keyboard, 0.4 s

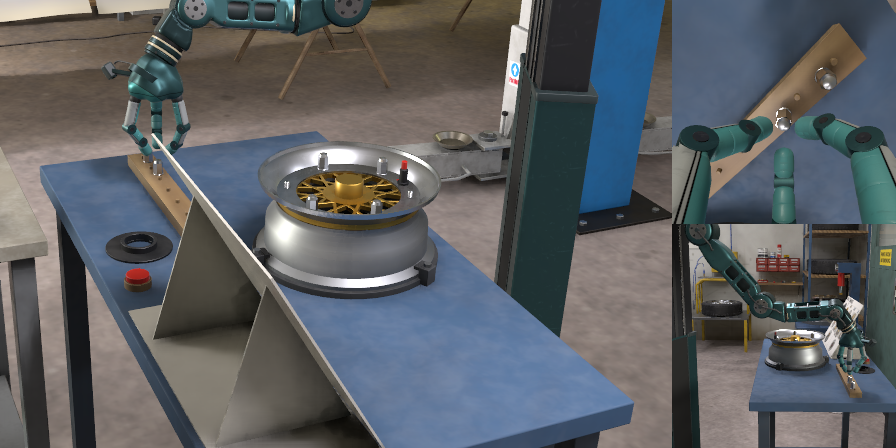R -276 739 1802, 0 100 0, 78 1 63, 24, tips 0 -20 152, 17 10 152, -18 10 153. Base. Camera 813, 2 44 90, 100 -4 0

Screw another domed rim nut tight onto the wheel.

> a1 f1 s1 x1
